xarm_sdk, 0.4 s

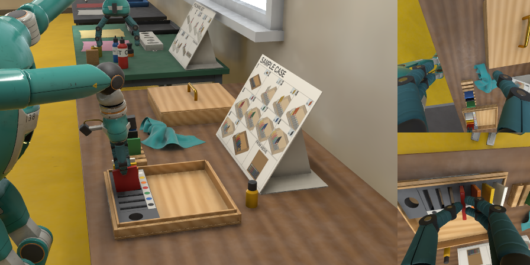R 445 -312 98, 7 16 -99, -21 97 14, 3, tips 0 -11 145, 12 9 146, -12 9 146. L 365 298 277, 1 0 -100, 100 0 1, 110, tips 0 64 146, 12 -63 146, -12 -63 146. Base. Camera 610 -1466 638, 1 93 -36, 100 -1 0
right.set_servo_cartesian([444.8, -312.3, 97.7, 172.0, 5.7, -168.7])
right.set_gripper_position(17)
right.move_thumb(0.0, -10.6, 144.8)
right.move_index(11.5, 8.7, 146.4)
right.move_middle(-11.5, 9.4, 145.9)
left.set_servo_cartesian([364.6, 297.9, 277.0, 179.6, 0.2, 89.7])
left.set_gripper_position(740)
left.move_thumb(0.0, 64.4, 145.5)
left.move_index(11.5, -62.5, 146.4)
left.move_middle(-11.5, -62.5, 146.4)
base.move(0.0, 0.0, 0.0)

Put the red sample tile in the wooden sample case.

right.set_servo_cartesian([453.5, -305.4, 76.5, 172.0, -2.1, -168.7])
right.set_gripper_position(0)
right.move_thumb(0.0, 1.4, 139.8)
right.move_index(11.5, -1.3, 142.4)
right.move_middle(-11.5, 0.4, 142.9)
left.set_servo_cartesian([365.0, 297.9, 276.8, 179.6, 0.2, 89.7])
left.set_gripper_position(742)
left.move_thumb(0.0, 64.5, 145.4)
left.move_index(11.5, -62.9, 146.3)
left.move_middle(-11.5, -62.9, 146.3)
